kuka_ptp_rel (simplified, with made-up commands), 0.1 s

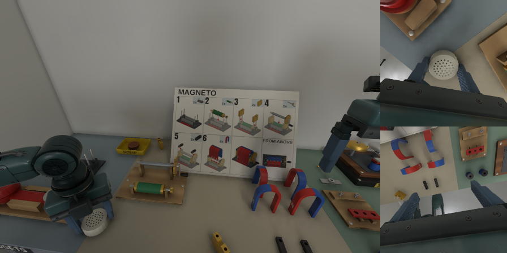R joints 132 62 -104 113 -63 104 -128, 366 -276 1031, 0 0 -100, 0 -100 0, 110. L joints 79 76 -80 136 87 -91 96, 315 276 837, 1 0 -100, 60 -80 1, 58. Torso joints 278. Base. Camera 119 11 1232, 87 10 -49, 12 -99 0

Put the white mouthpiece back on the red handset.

L: PTP_REL {A1 1.02, A2 -0.04, A3 0.99, A4 0.06, A5 1.57, A6 -1.23, A7 2.11}
L: GRIP(48.0)
